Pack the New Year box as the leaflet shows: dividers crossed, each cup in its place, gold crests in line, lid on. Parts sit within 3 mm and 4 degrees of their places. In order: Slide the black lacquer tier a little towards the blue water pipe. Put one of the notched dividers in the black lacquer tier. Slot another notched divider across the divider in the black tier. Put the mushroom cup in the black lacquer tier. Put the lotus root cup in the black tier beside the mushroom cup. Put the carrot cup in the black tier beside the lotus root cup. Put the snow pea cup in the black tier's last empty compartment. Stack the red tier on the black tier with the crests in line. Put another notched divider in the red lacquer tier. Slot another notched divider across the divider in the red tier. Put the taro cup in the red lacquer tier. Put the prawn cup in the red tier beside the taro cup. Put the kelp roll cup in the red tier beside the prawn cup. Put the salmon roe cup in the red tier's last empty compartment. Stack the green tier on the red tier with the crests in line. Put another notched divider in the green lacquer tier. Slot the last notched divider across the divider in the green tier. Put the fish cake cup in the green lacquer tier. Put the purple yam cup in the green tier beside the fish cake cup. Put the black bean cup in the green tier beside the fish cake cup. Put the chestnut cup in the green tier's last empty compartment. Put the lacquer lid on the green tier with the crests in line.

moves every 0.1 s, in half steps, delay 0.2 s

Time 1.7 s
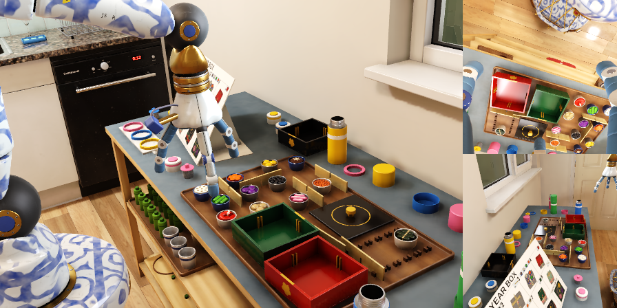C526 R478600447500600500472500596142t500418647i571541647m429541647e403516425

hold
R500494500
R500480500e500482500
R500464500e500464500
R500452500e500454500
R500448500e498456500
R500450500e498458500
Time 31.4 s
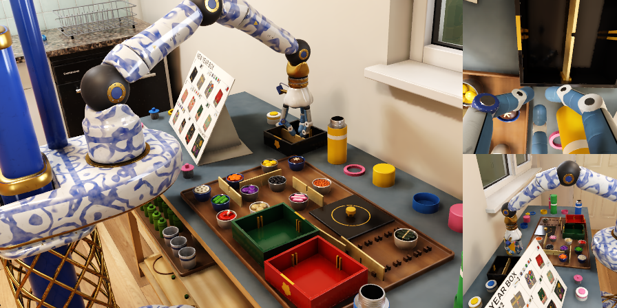C526 R541656600498600500599502490017t500483646i514508646m485508647e478549578

R516498387498558499500
R516498389500558500500
R516498387500558500500
R517498385500558500500
R516500387500558500500
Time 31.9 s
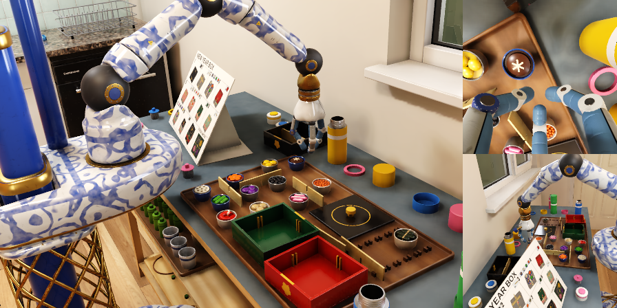C526 R544656574499600501583502445017t500483646i514508646m485508647e481543569

R516500387498556499500
R514498386498558499500
R515498386500558500500
R516498387500558500500
R517500385498558499500
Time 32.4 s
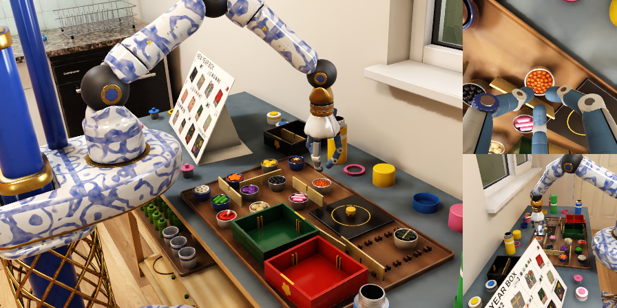C526 R549656541500600502539502408017t500483646i514508646m485508647e486543558

R516498387498558499500
R516498387500558500500
R516498387500556500500
R516498389498556499500
R516500389498558499500
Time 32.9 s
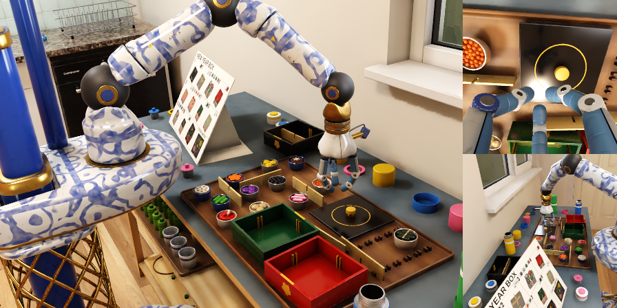C526 R553655511500600501488501401018t500483646i514508646m485508647e493548545

R516500387498558499500
R517498385498558499500
R516498389500558500500
R516498389501556498500
R516500387499556497500
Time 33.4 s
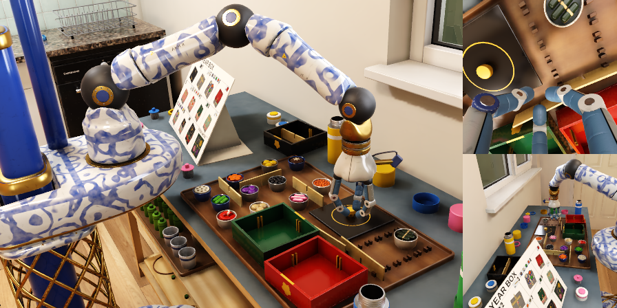C526 R557655485500600501443500418018t500483646i514508646m485508647e499558529

R516500393498556499500
R512500411498546499500
R509500433498534499500
R504498463499518497500
R502498488501506498500
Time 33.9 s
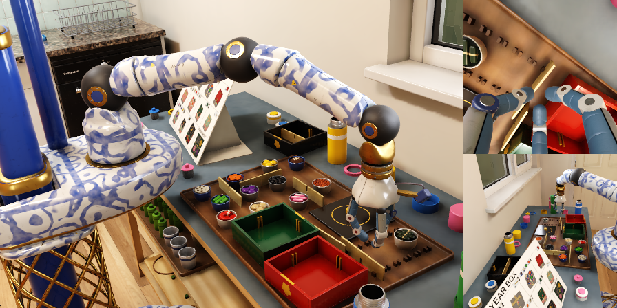C526 R561655459500600500413500451018t500483646i514508646m485508647e499571509

hold
hold
hold
hold
R496524511
R493550521498502499500
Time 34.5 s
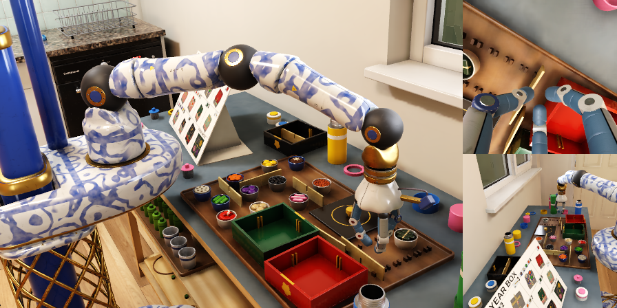C526 R561655458500600501412501452018t500483646i514508646m485508647e499572507

R493558521e512522525
R496552511
R499542504
R499530502
hold
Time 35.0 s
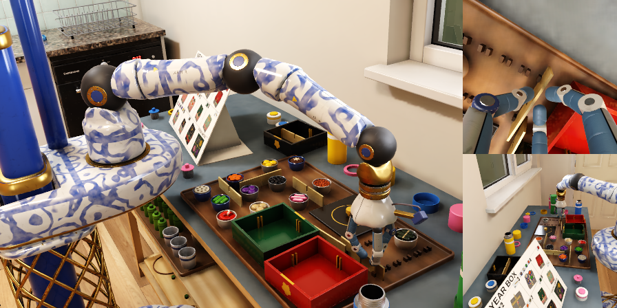C526 R560668462500600500412500453018t500483646i514508646m485508647e501577511

R500504500
hold
Rt500502500i498499500m503499500
Rt500505500i496498500m505497500
hold
Rt500505500i496498500m505497500
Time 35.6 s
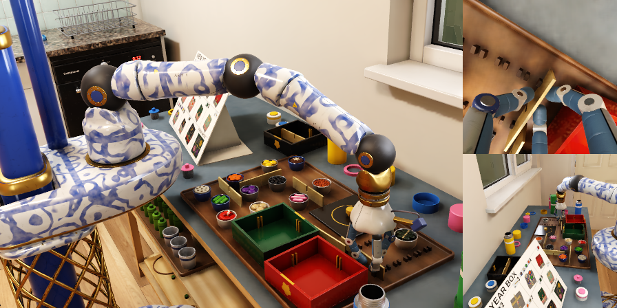C526 R560670462501600500412500453014t500485646i513507647m487507647e501578511

Rt500505500i496498500m505497499
Rt500499500i496497500m501499499
Rt500499499i495497499
Rt500499499i495496499
Rt500507497i493496496m507496496
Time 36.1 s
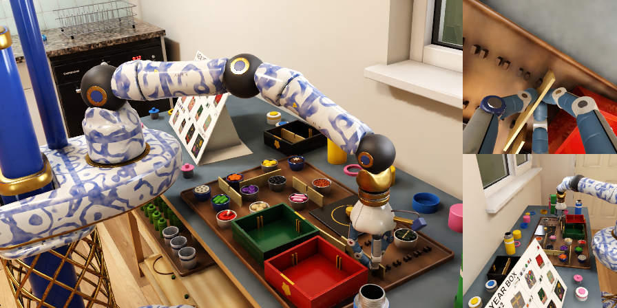C526 R560670462501600500412500453006t500487647i507505647m491505646e501578511

Rt500519491i481489486m520488487
Rt500527483i472483473m530482474
Rt500528480i470481469m532481470
Rt500527481i470481470m531482471
hold
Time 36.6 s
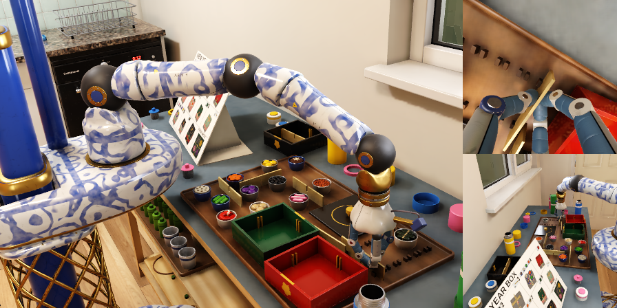C526 R560670462501600500412500453000t500490645i504504645m494504645e501578511

R500498500
R500492500
R500482500
R500470500
R500460500
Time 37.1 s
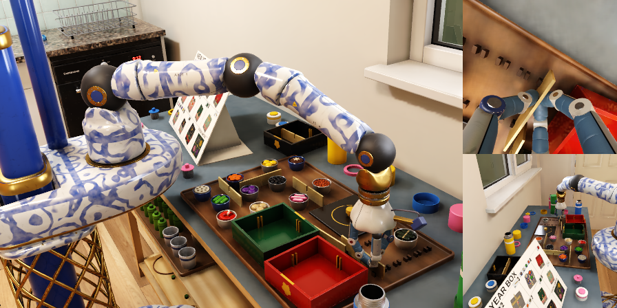C526 R560668462501600500412500453000t500491645i504504645m494504645e501577511

R500456500
R500458500
R498474499
R498490499499500502500
hold
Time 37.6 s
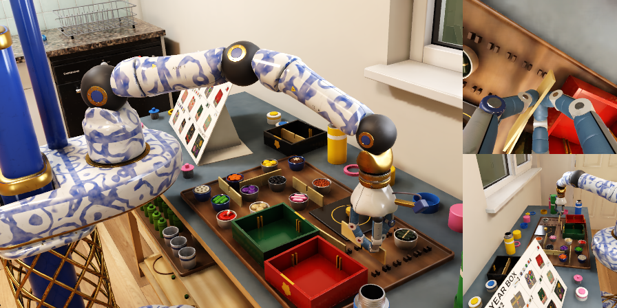C526 R560658462501600500412500453000t500491645i504504645m494504645e500571512

hold
R488478517500484500500
R473454535500468500500
R461436556500450500500
R452432570501438503500
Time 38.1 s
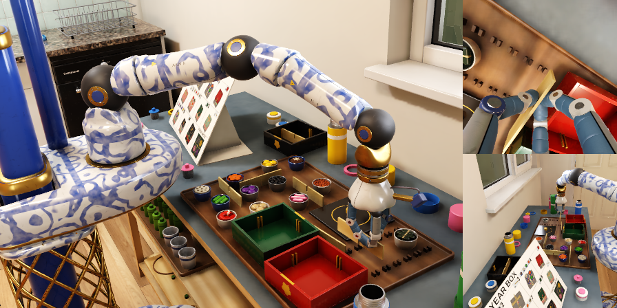C526 R556652467501600499420500440000t500491645i504504645m494504645e500564517

R446438583501426503500
R440448591501420503500e455406569
R443464596501416503500
R443478601501412503500
R446490604501408503500
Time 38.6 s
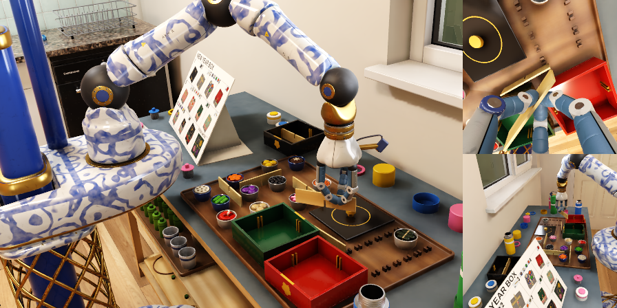C526 R543640486501600500469500405000t500491645i504504645m494504645e489539534

R450498607499406502500
R453502611499404502500
R457504610501406504500
R463504612501406504500
R467504613501406503500
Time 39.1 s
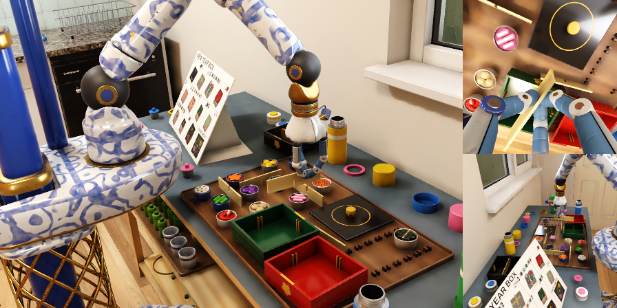C526 R530639514500600500550500414000t500491645i504504645m494504645e475524544

R470504615501406503500
R475504614501404503500
R479504615502406501500
R483504615500406500500
R487504614499406502500
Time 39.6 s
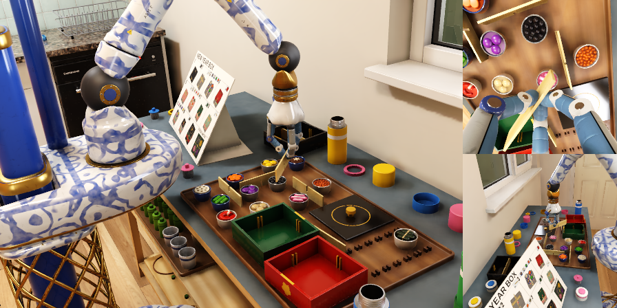C526 R522640547500600500600500491000t500491645i504504645m494504645e467519550

R492504618499404502500
R497504618501406503500
R501504617502408501500
R506504616502408501500
R508506617500408500500e513530541
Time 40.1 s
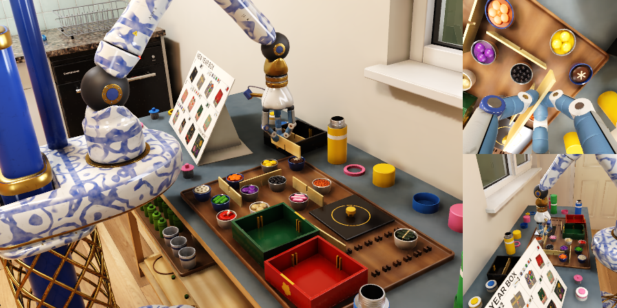C526 R521641575499600499577501564000t500491645i504504645m494504645e467521557

R513510615500410500500
R517516614500412500500
R522524612500414500500
R523532610502416501500
R523540603503420499500
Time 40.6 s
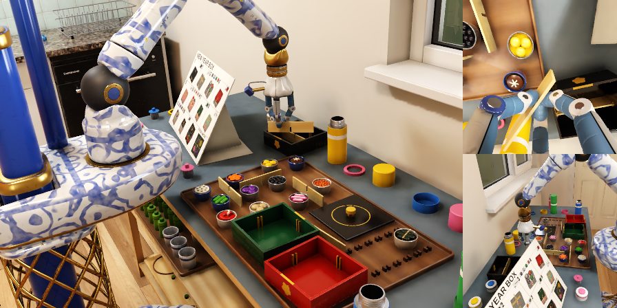C526 R525646608500600498498502600000t500491645i504504645m494504645e473533568

R526546596503424499500
R524542576501440498500
R519534555501458498500
R509520529501478498500
hold
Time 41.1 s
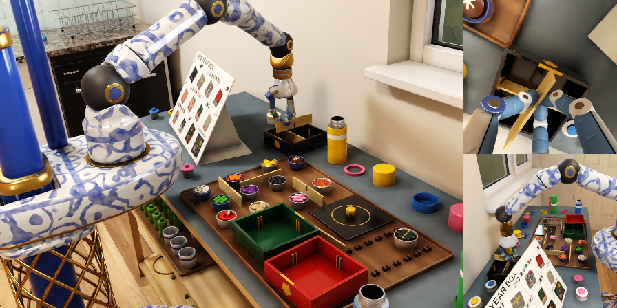C526 R531656628501600498447502585000t500491645i504504645m494504645e480553578

hold
hold
hold
R501502498503500497500
R501504498506500494500
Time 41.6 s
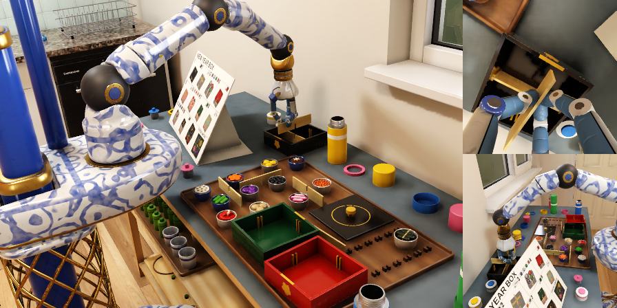C526 R531656629501600499446502584000t500491645i504504645m494504645e481554578

R499506496507500492500
R499506496507500492500
R499508497
R499512497
R495510496
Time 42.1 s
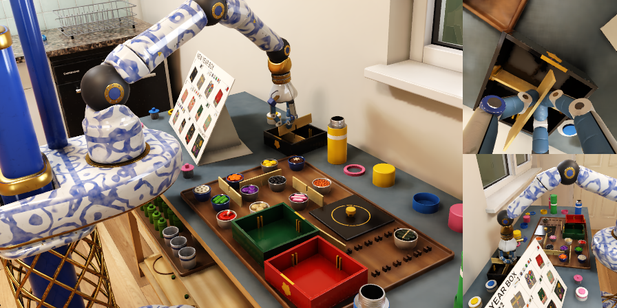C526 R531658628507600504446500584000t500491645i504504645m494504645e480550577

R493506495499500502500
R498504499495500507500
R504506501492500510500
R504506501495500509500
hold
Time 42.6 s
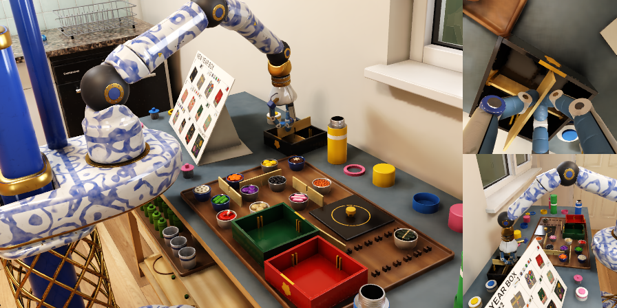C526 R531660627503600501446501584000t500491645i504504645m494504645e481554577

hold
hold
R500502500
R500504500497500501500
R499512502
R499516502
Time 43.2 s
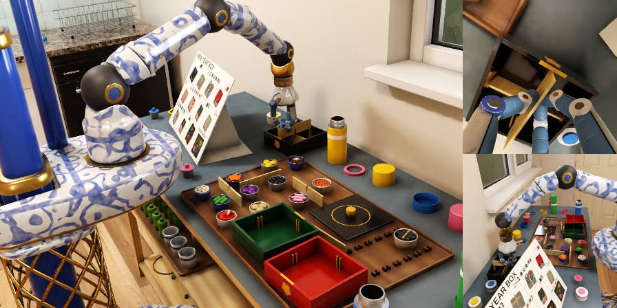C526 R531661627501600500446501584000t500491645i504504645m494504645e482556578

R500512500
hold
hold
hold
R500510500
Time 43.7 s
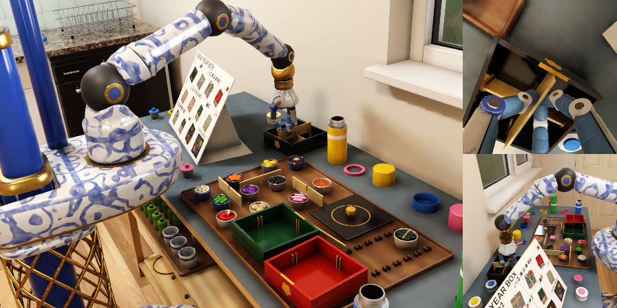C526 R531663628500600499446501584000t500491645i504504645m494504645e482558578

R502522501
R501528503
R501524503
R502514501
R500506500
R500500500
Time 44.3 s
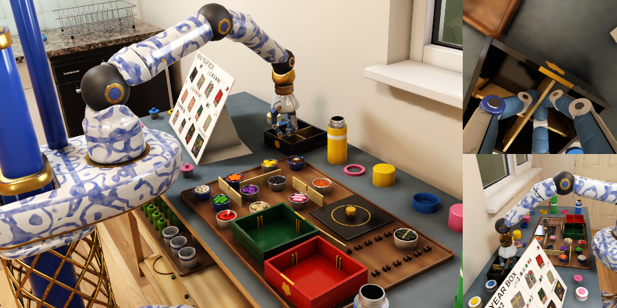C526 R531669628500600499446501584000t500491645i504504645m494504645e483562579

hold
Rt500521487i476485479m524485480
Rt500507496i491494494m509494494
Rt500499500i501500500m499500500
Rt500499500i501500500m499501500
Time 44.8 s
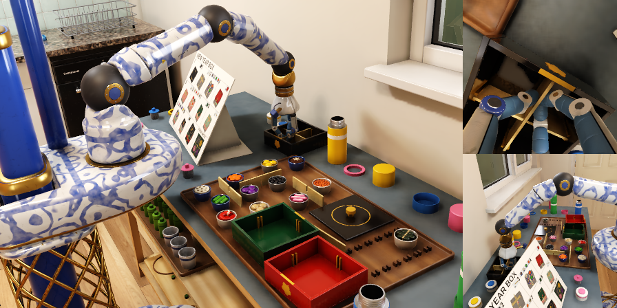C526 R531669628500600499446501584000t500490646i505504646m494504645e483562579

Rt500499500i501501500m499501500
Rt500499499i501501499m499501499
Rt500497499i502501499m498501499
hold
Ri503501500m497501500
Rt500500501i505502501m497501501
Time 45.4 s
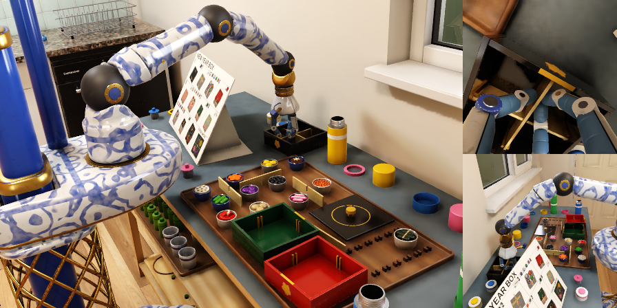C526 R531669628500600499446501584007t500486645i507506645m491506645e483562579

R500498500t500500501m497501502
R500492500i504501501
R500482500m497501501
R500466500m499500500
R499454497m499500500
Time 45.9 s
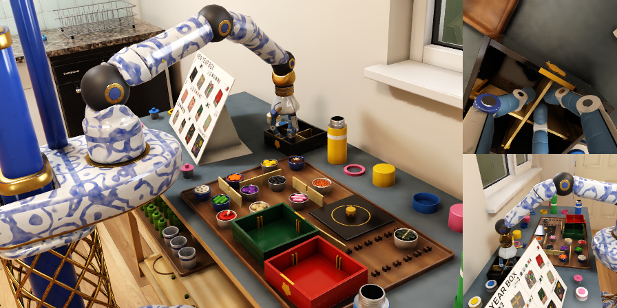C526 R531667628500600499446501584014t500485646i513508646m487508646e483561579

R501448498t500499500
R500452500
R500470500
R500488500
hold
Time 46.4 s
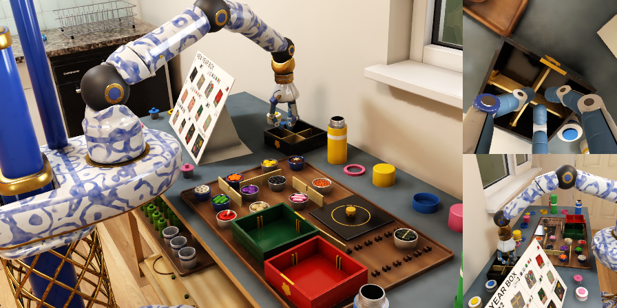C526 R531656628501600499446501584016t500484646i513508646m487508646e481554577

hold
R502500465500502500500t500497500i503502500m497502500
R504502427502504501500t500491500i508504500m492505500
R508502399502508501500t500486500i512507500m488507500
R507504388500510500500t500486500i513507500m487507500
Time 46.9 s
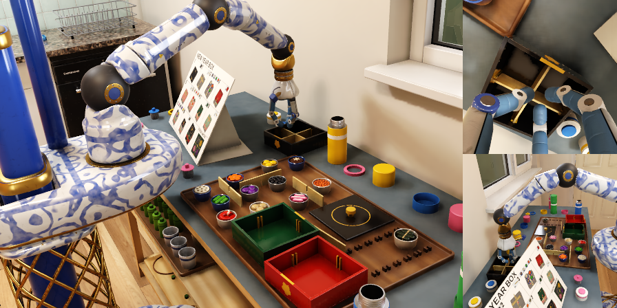C526 R531656623500600499447501585019t500482646i515509646m485509646e482550573

R509508384500508500500
R508512386499508502500
R507514401499508502500
R504512423499506502500m499501500
R501506456
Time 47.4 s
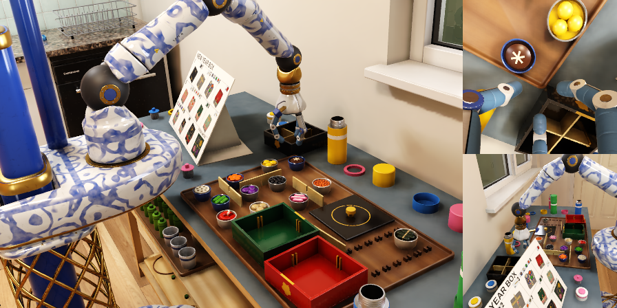C526 R534659593500600501454500589051t500466646i529517646m471516646e485540558

hold
hold
hold
R501520498
R501538496498502499500
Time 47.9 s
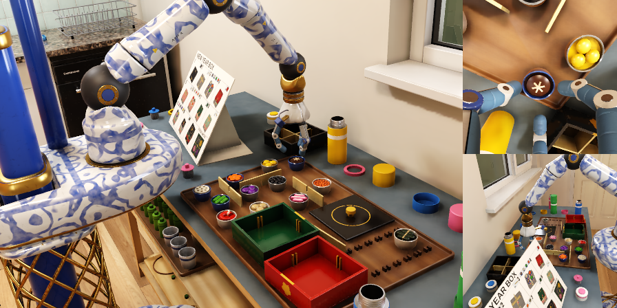C526 R534659587500600500455500589051t500466646i529517646m471517646e485540555

R503538499
R500528500
R500514500
hold
hold
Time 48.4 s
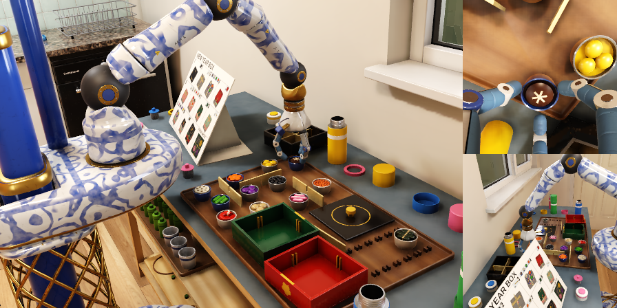C526 R534667587500600499456500590051t500466646i529517646m471517646e488545557

Rt500502500i498499500m502499500
Rt500508500i493496500m507496500
Rt500511500i490494500m510494500
Rt500512500i490494500m507496500
Rt500501499i498499499m503498499
Rt500506497i490495496m510494496
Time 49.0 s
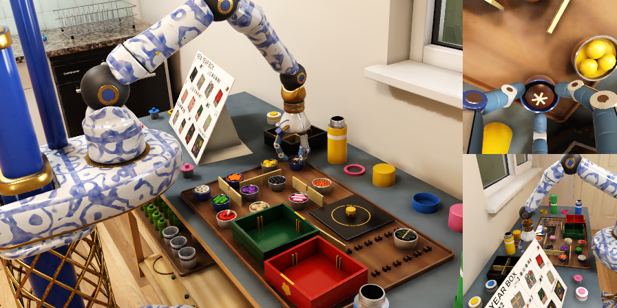C526 R534667587500600500456500590037t500475647i523513647m476514647e487544557

Rt500507497i490494496m511493496
R499504497t500509498i488494496m512493496
Rt500510497i487493495m513492495
R499502497t500510496i486493494m514492494
R500498500t500510496i486492494m515491494
R500490500
R500480500
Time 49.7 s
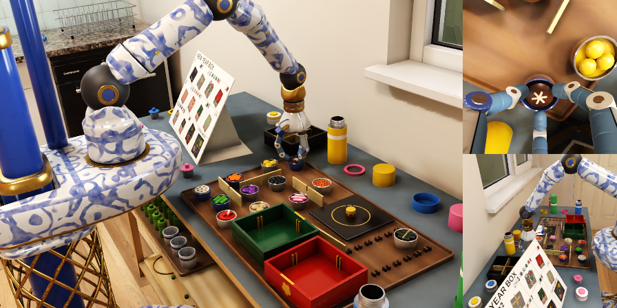C526 R534666587500600500456500590035t500476647i522513647m477514647e487544557

R498466499
R500458500
R500470500
hold
hold
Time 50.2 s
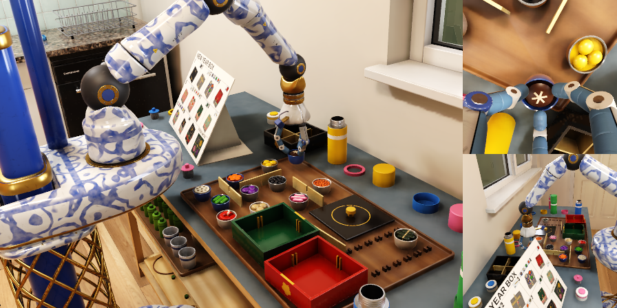C526 R534659587500600500456500590035t500476647i523513647m477514647e485539555

hold
R496476524500502500500
R492454552500504500500e476482527
R487446580501508498500
R483452596500510500500
R483466609500510500500
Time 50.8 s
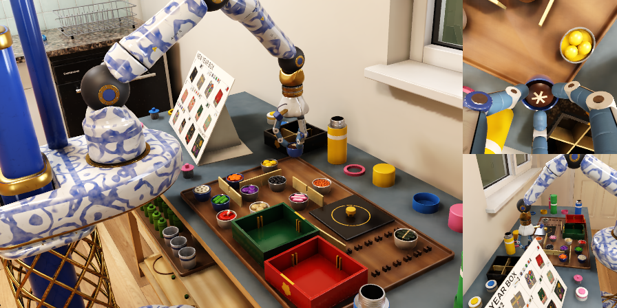C526 R533653594500600500457500590035t500476647i523513647m477514647e481537560

R484484613500510500500
R481500614502512501500
R481512610502512501500
R485522592501508498500
R490526571501506498500
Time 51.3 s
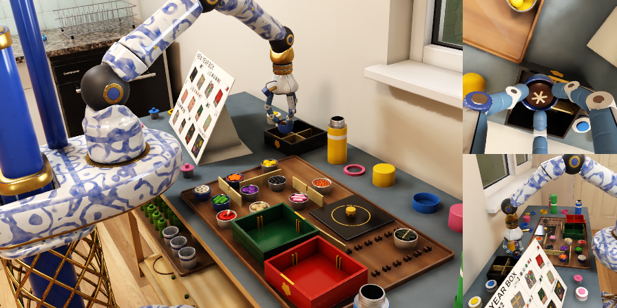C526 R528648622500600499467500594035t500476647i523513647m477514647e478545576

R495518539
hold
hold
hold
hold
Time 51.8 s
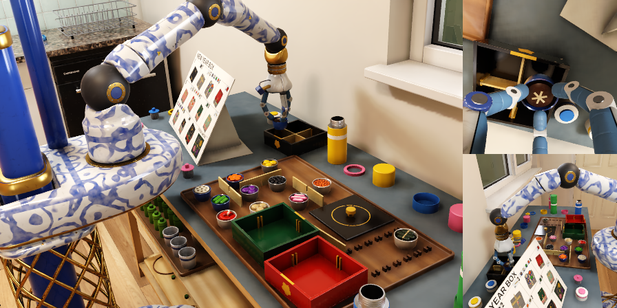C526 R526652634500600499470501595035t500476647i523513647m477514647e477552582

hold
hold
R503498499
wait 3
R497518501
R496538501501502503500
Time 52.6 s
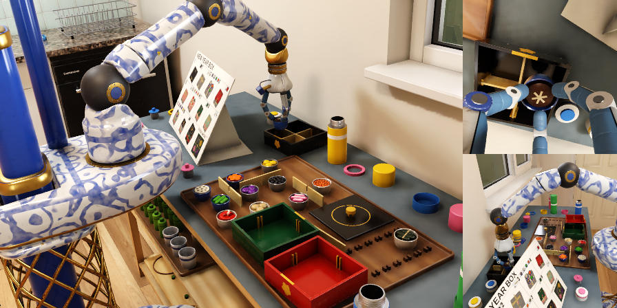C526 R527652634500600500470500595035t500476647i523513647m477514647e477552581

R496550501
R498548499
R498540499
R500528500
R500514500
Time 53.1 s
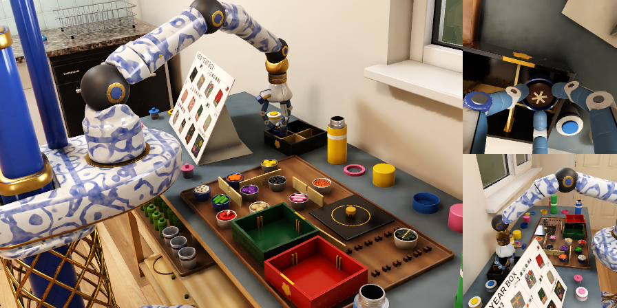C526 R526662635499600500471500596035t500476647i523513647m477514647e479559583

hold
hold
R501500498
Rt500507497i490495495m511494495
Rt500500499i497499498m504498498
Rt500496500i502502500m499501499
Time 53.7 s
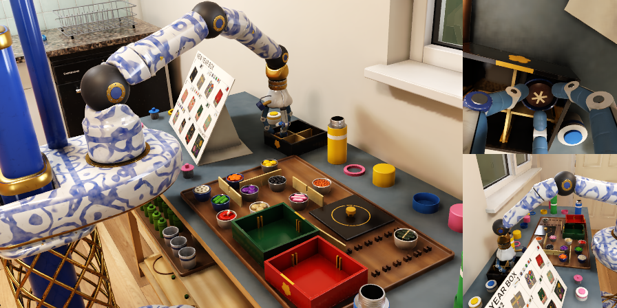C526 R526665634499600500471500596035t500476647i523513647m477514647e479560583

Rt500495500m498501499
Ri503502500m497501500
R500498500t500497500i503502500m497501500
R500492500t500495500i505503500m495503500
R500484500
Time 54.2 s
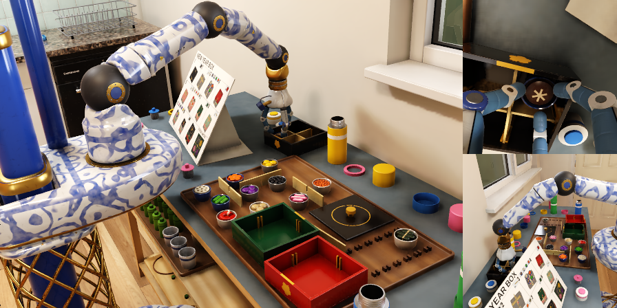C526 R526665634499600500471500596042t500471646i525514646m475514646e479560583

R498476499
R498470499
R500464500
R500462500
R500476500
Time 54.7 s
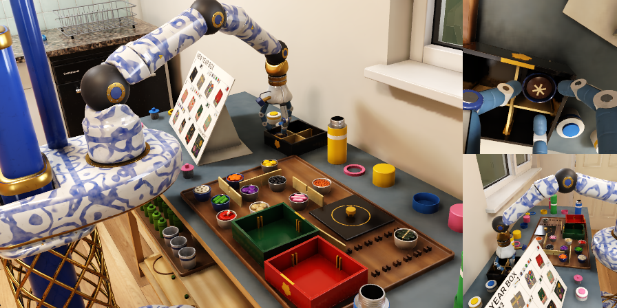C526 R526659634499600500471499596052t500466646i529517647m471517646e478556582

hold
R500498500
hold
hold
hold
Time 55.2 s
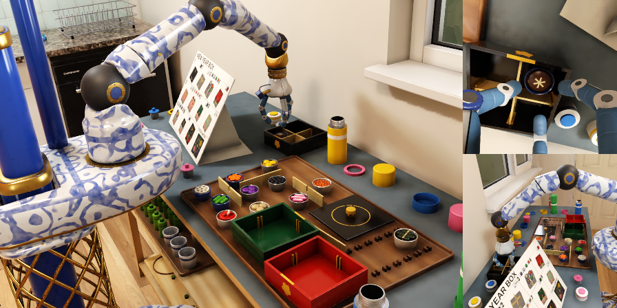C526 R526656634499600500471500596052t500466646i529517647m471517646e478554582

R500472500
R500446500
R500436500
R500444500
R500466500
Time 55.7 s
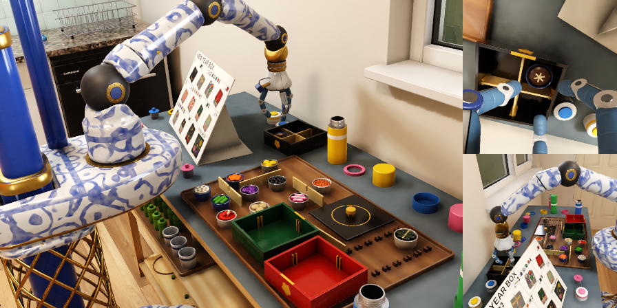C526 R526645634499600500471499596052t500466646i529517647m471517646e476549580

hold
hold
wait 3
B499495500
B498487500
B497477500
